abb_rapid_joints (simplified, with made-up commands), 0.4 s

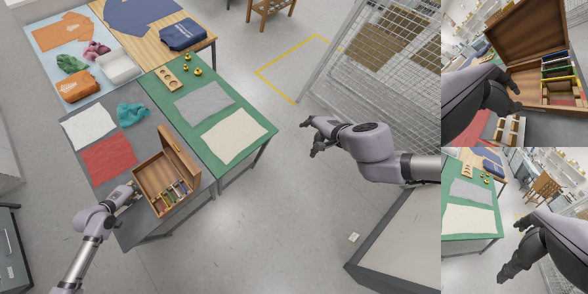R joints -40 128 129 19 -32 113, 482 -321 1237, 0 0 -100, 100 0 0, 96, tips 15 -12 123, 26 105 124, 5 106 125, -16 106 122, -40 102 103. L joints -26 36 105 50 -36 -20, 352 389 944, 7 -8 -99, -93 34 -10, 7, tips 15 -31 125, 22 -62 126, 5 -43 74, -11 -40 66, -27 -37 59. Torso joints 681. Base. Camera 220 -2 1772, 41 -1 -91, -3 -100 0
T_ROB_R: MoveAbsJ [-40.5,128.3,128.6,18.6,-32.1,113.1], v10, fine, tool0;
T_ROB_R: g_MoveTo 96.0;
T_ROB_R: Set_thumb [15.0,-12.1,123.1];
T_ROB_R: Set_index [25.9,105.4,124.4];
T_ROB_R: Set_middle [5.0,106.3,125.3];
T_ROB_R: Set_ring [-16.1,106.2,121.7];
T_ROB_R: Set_little [-39.7,102.0,103.2];
T_ROB_L: MoveAbsJ [-25.8,36.1,105.2,49.9,-36.2,-20.2], v10, fine, tool0;
T_ROB_L: g_MoveTo 6.5;
T_ROB_L: Set_thumb [14.6,-31.2,124.8];
T_ROB_L: Set_index [21.8,-62.0,125.7];
T_ROB_L: Set_middle [5.0,-43.5,74.2];
T_ROB_L: Set_ring [-11.3,-40.3,66.1];
T_ROB_L: Set_little [-27.0,-37.5,59.3];
Set_torso [681.4];
Set_base [0.0,0.0,0.0];

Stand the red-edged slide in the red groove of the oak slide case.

T_ROB_R: MoveAbsJ [-40.5,128.3,128.6,18.7,-32.1,112.9], v10, fine, tool0;
T_ROB_L: MoveAbsJ [-23.3,45.8,95.4,67.9,-32.3,-30.3], v200, fine, tool0;
T_ROB_L: Set_thumb [14.5,-31.3,124.8];
T_ROB_L: Set_index [22.2,-62.1,125.6];
T_ROB_L: Set_middle [5.0,-43.3,73.5];
T_ROB_L: Set_ring [-11.5,-40.3,66.2];
T_ROB_L: Set_little [-27.5,-38.2,58.6];
Set_base [0.1,0.0,0.0];
